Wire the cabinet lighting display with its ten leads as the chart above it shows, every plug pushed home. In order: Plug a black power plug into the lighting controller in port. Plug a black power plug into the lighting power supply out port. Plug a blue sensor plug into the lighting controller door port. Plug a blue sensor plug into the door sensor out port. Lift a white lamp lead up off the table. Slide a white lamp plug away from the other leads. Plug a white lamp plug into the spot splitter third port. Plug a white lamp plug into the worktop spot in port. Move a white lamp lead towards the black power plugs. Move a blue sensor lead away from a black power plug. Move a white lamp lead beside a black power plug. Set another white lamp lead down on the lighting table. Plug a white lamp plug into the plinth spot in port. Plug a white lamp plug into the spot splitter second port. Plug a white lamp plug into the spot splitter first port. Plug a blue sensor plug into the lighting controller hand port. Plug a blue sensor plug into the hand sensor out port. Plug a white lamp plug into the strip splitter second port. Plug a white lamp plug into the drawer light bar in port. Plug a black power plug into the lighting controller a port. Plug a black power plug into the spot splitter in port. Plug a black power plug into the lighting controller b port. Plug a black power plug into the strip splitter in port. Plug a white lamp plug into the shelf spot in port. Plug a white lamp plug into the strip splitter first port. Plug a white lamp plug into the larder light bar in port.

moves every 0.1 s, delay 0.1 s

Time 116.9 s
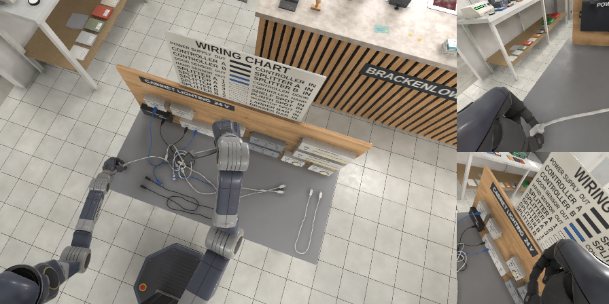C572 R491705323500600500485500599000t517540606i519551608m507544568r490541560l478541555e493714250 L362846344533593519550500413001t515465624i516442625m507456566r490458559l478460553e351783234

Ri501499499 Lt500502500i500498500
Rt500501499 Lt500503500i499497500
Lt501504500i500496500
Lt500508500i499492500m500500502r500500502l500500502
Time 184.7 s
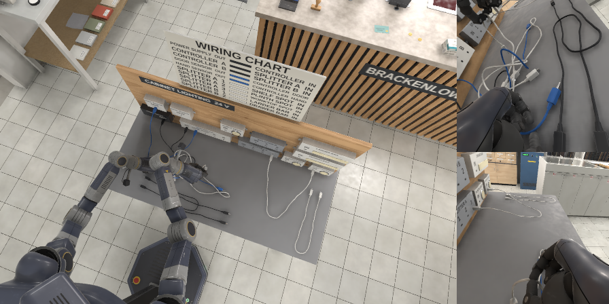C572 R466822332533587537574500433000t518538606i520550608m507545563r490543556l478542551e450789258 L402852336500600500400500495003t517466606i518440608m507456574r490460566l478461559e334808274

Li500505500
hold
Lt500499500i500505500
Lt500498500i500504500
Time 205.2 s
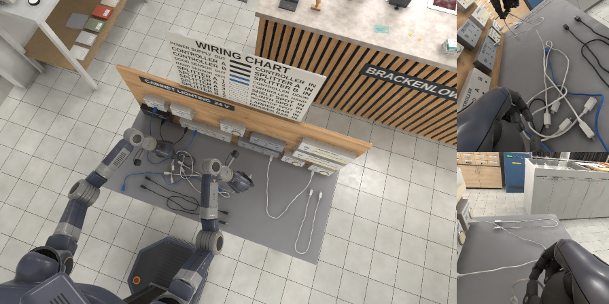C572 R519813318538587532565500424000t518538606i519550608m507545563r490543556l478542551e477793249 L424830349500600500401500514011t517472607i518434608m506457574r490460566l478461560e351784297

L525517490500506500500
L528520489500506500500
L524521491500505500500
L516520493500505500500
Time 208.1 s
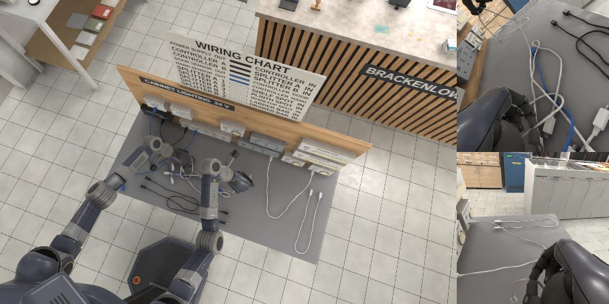C572 R519813318538587532565500424000t518538606i519550608m507545563r490543556l478542551e477793249 L438846344500600500403500525000t518463607i521449608m506457568r490460561l479460555e367783295

Lm500500497l500500498
Lm500500497r500499497l500500498
L498499498l500499498
Lm500499498l500499498
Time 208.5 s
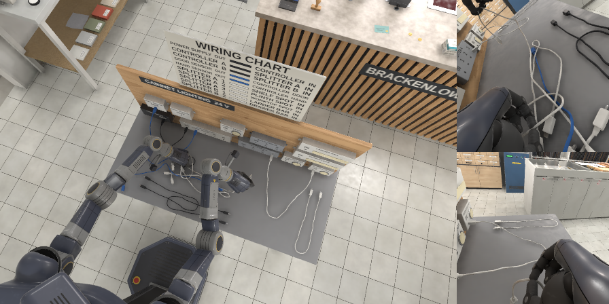C572 R519813318538587532565500424000t518538606i519550608m507545563r490543556l478542551e477793249 L438846344500600500403500525000t518463607i520449608m506457565r491460558l479460553e367783295

Lr499499499
Ll500499499
Lm500499499r499499499
R498494499500501500500 L499494497r500498499
R496485500 L498487495
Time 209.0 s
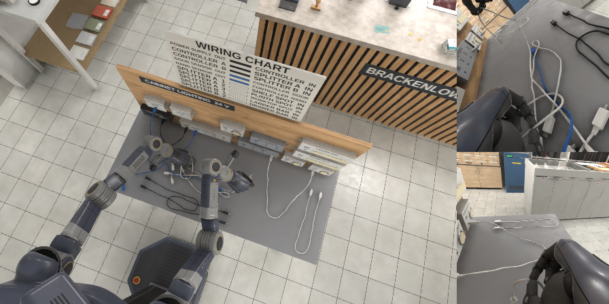C572 R519813318538587532565500424000t518538606i519550608m507545563r490543556l478542551e477793249 L438846344500600500403500525000t518463607i520449608m506455563r490458556l478458551e366783295

R492475501500501500500 L497482494
R490467502500502500500 L497480494e489497504
R489462503e481486519 L497480494
R487460504500502500500e464487521 L497480494
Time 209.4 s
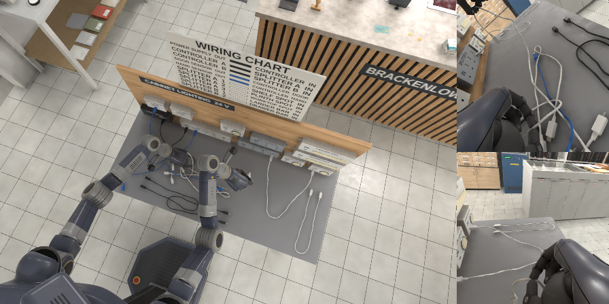C572 R516801319539587531563500422000t518538606i519550608m507545563r490543556l478542551e474788255 L437838342500600500403500525000t518463607i520449608m506455563r490457556l478458551e361783296

R484461505500502499500e459482522 L497481494
R483462505500502499500e462477521 L497481494
R481464506500502500500e465472519 L498485495
R479465507500502500500e468467518 L499492497
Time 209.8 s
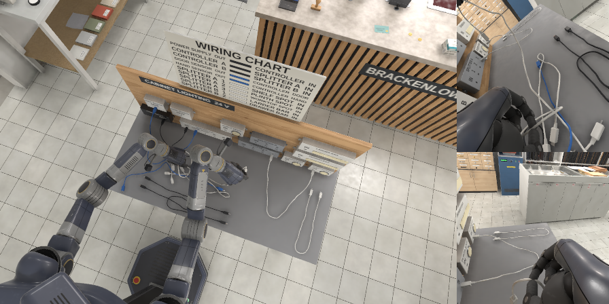C572 R510784322539587530561500421000t518538606i519550608m507545563r490543556l478542551e457779264 L436830340500600500403500525000t518463607i520449608m506455563r490457556l478458551e357783297

R479466507500502499500e472465515 L500497498
R479469507500502499500e475465511
R482473506500502499500e479466508
R485479505e485472505
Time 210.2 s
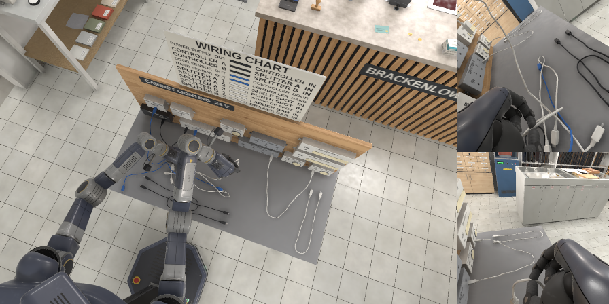C572 R500770326541587529558500419000t518538606i519550608m507545563r490543556l478542551e445764268 L437829340500600500403500525000t518463607i520449608m506455563r490457556l478458551e357783297

R491486502e492480504
R497493500
hold
hold
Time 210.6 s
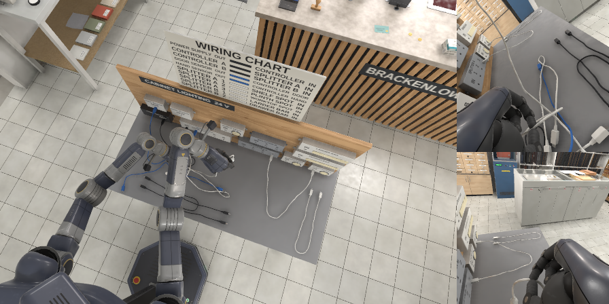C572 R497765328541587529558499418000t518538606i519550608m507545563r490543556l478542551e443759269 L436829340500600500403500525000t518463607i520449608m506455563r490457556l478458551e357782297

R500500498
hold
hold
R500500497
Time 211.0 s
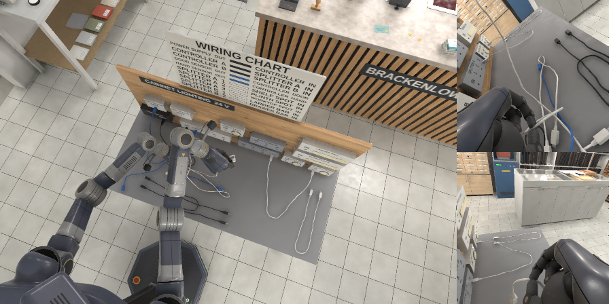C572 R497765328541586529558499418000t518538606i519550608m507545563r490543556l478542551e443760269 L437829340500600500403500525000t518463607i520449608m506455563r490457556l478458551e357783297

R501500497
hold
hold
hold
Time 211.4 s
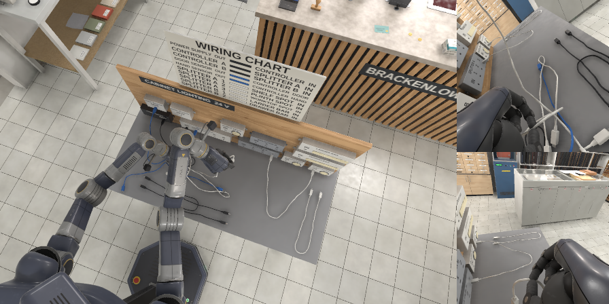C572 R497765327541586529558499419000t518538606i519550608m507545563r490543556l478542551e443760269 L437829340500600500403500525000t518463607i520449608m506455563r490457556l478458551e357783297

hold
hold
hold
hold
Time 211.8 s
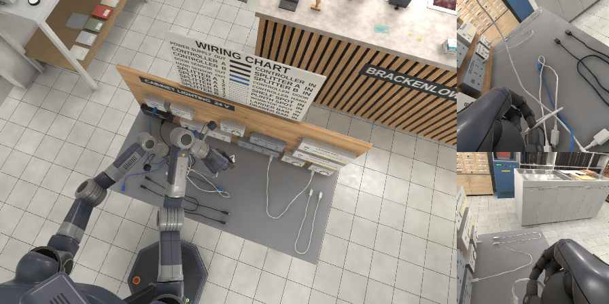C572 R497765327541586529558499419000t518538606i519550608m507545563r490543556l478542551e443760269 L437829340500600500403500525000t518463607i520449608m506455563r490457556l478458551e357783297

hold
hold
hold
hold
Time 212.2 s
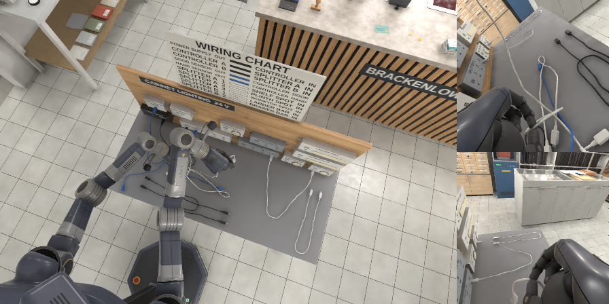C572 R497765327541586529558499418000t518538606i519550608m507545563r490543556l478542551e443760269 L437829340500600500403500525000t518463607i520449608m506455563r490457556l478458551e357783297

hold
hold
hold
hold
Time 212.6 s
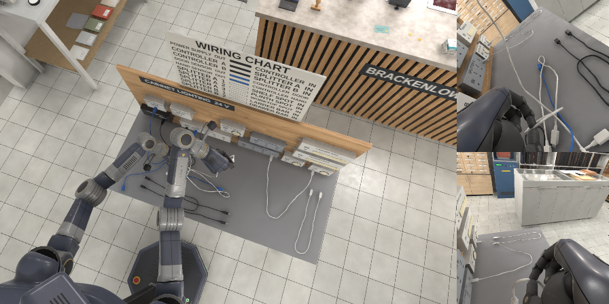C572 R497765327541586529558499418000t518538606i519550608m507545563r490543556l478542551e443760269 L437829340500600500403500525000t518463607i520449608m506455563r490457556l478458551e357783297

hold
hold
hold
hold
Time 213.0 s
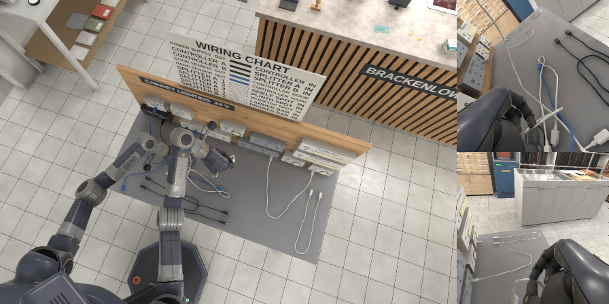C572 R497765327541586529558499418000t518538606i519550608m507545563r490543556l478542551e443760269 L437829340500600500403500525000t518463607i520449608m506455563r490457556l478458551e357783297

hold
hold
hold
hold
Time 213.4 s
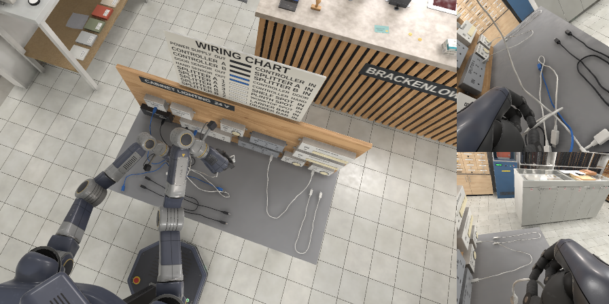C572 R497765327541586529558499419000t518538606i519550608m507545563r490543556l478542551e443760269 L437829340500600500403500525000t518463607i520449608m506455563r490457556l478458551e357783297

hold
hold
hold
hold
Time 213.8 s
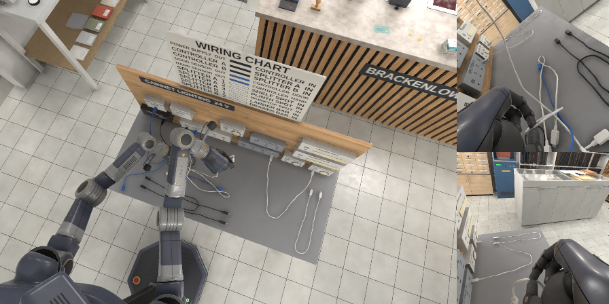C572 R497765327541586529558499418000t518538606i519550608m507545563r490543556l478542551e443760269 L437829340500600500403500525000t518463607i520449608m506455563r490457556l478458551e357783297

hold
hold
hold
hold
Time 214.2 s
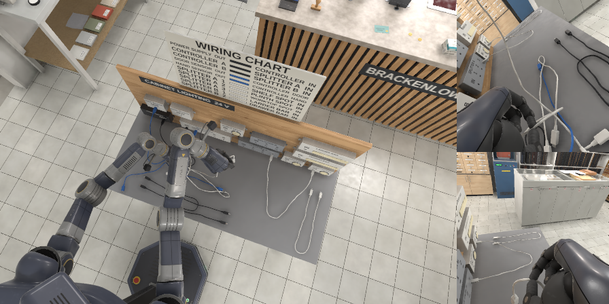C572 R497765327541586529558499418000t518538606i519550608m507545563r490543556l478542551e443760269 L437829340500600500403500525000t518463607i520449608m506455563r490457556l478458551e357783297

hold
hold
hold
hold
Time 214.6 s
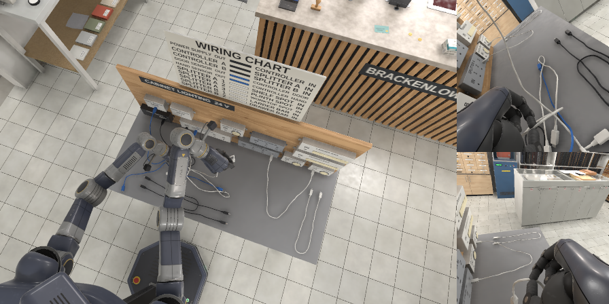C572 R497765327541586529558499418000t518538606i519550608m507545563r490543556l478542551e443760269 L437829340500600500403500525000t518463607i520449608m506455563r490457556l478458551e357783297

hold
hold
hold
hold
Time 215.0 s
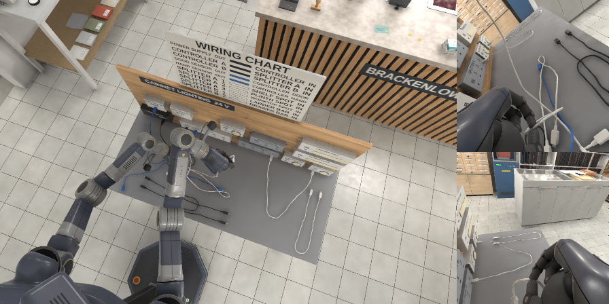C572 R497765327541586529558499419000t518538606i519550608m507545563r490543556l478542551e443760269 L437829340500600500403500525000t518463607i520449608m506455563r490457556l478458551e357783297

hold
hold
hold
R495492499e497489502
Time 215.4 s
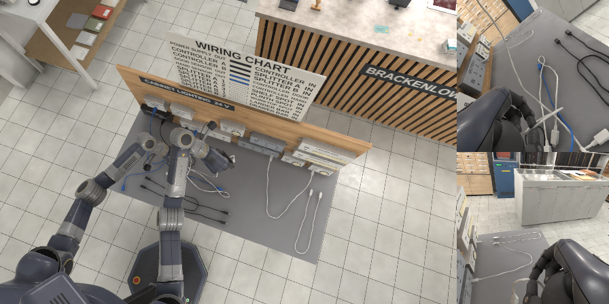C572 R497765327541586529558499418000t518538606i519550608m507545563r490543556l478542551e443760269 L437829340500600500403500525000t518463607i520449608m506455563r490457556l478458551e357783297

R490485501e493479503
R488481502e492474502
R489480501500501500500e493471501
R491478501e495470500 Le504500501
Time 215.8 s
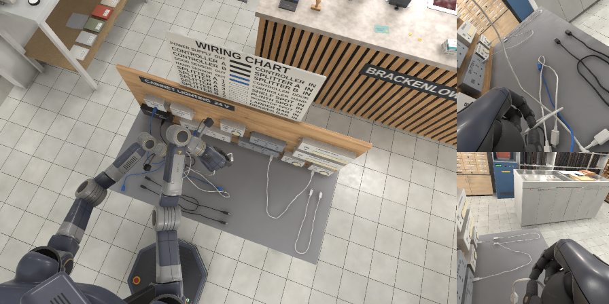C572 R494759329541587528558499418000t518538606i519550608m507545563r490543556l478542551e439750269 L436829340500600500403500525000t518463607i520449608m506455563r490457556l478458551e357782297

R495478500e500470499
R503478498e505474498
R509479496e509477498
R513481495
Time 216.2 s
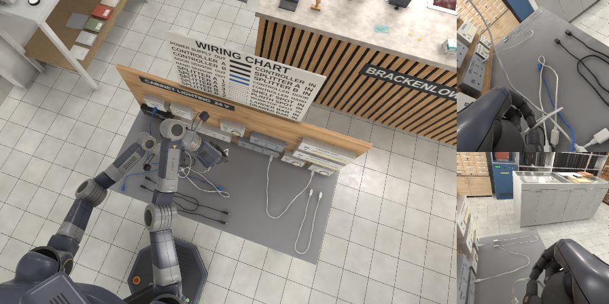C572 R493750329541587528557499418000t518538606i519550608m507545563r490543556l478542551e439739269 L436829340500600500403500525000t518463607i520449608m506455563r490457556l478458551e357783297

R515483494
R515485494
R513488495501499500500
R508492496
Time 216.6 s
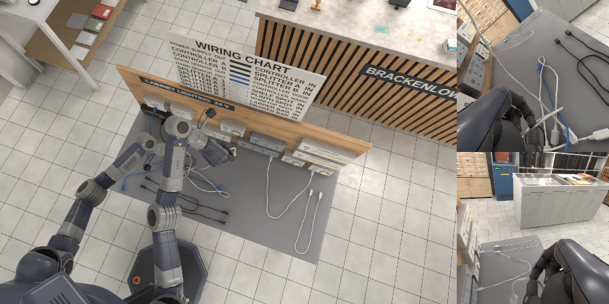C572 R499743328541587528557500418000t518538606i519550608m507545563r490543556l478542551e444734268 L437829340500600500403500525000t518463607i520449608m506455563r490457556l478458551e357783297

hold
hold
hold
hold
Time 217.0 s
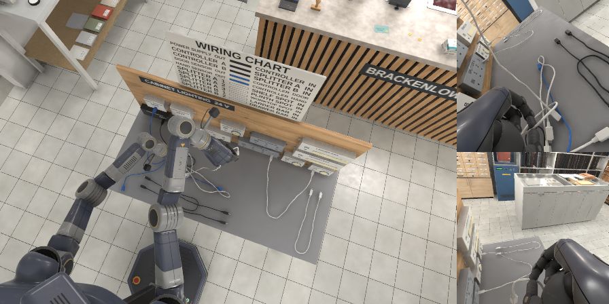C572 R500741328541586529558500418000t518538606i519550608m507545563r490543556l478542551e444734268 L437829340500600500403500525000t518463607i520449608m506455563r490457556l478458551e357783297

hold
hold
hold
hold
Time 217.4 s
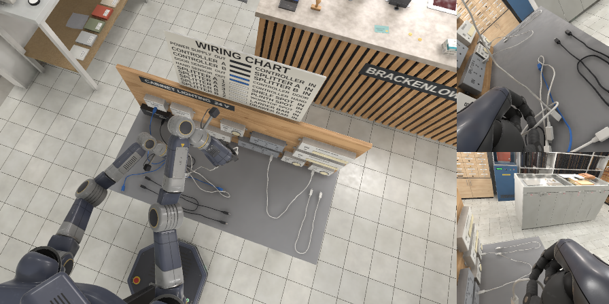C572 R500741328541586529558500418000t518538606i519550608m507545563r490543556l478542551e444734268 L437829340500600500403500525000t518463607i520449608m506455563r490457556l478458551e357783297

hold
hold
hold
hold
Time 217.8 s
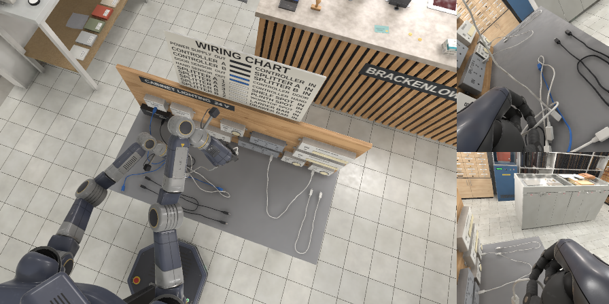C572 R500741328541586529558500418000t518538606i519550608m507545563r490543556l478542551e444734268 L437829340500600500403500525000t518463607i520449608m506455563r490457556l478458551e357783297

hold
hold
hold
hold
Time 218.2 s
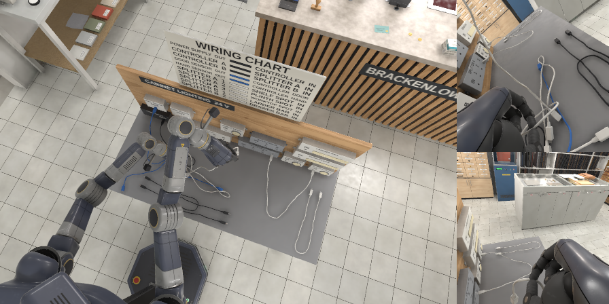C572 R500741328541586529558500418000t518538606i519550608m507545563r490543556l478542551e444734268 L437829340500600500403500525000t518463607i520449608m506455563r490457556l478458551e357783297

hold
hold
hold
hold
